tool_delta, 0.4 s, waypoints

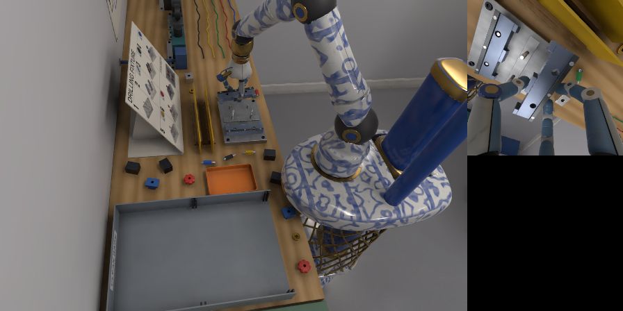R 72 805 918, 0 100 3, -24 -3 97, 40, tips 0 -37 147, 17 17 144, -17 16 144. Base. Camera 910, 6 79 61, 100 -7 0

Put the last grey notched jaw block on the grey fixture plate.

R490510534500500510484t500515495i499493498m502492498 B500500500
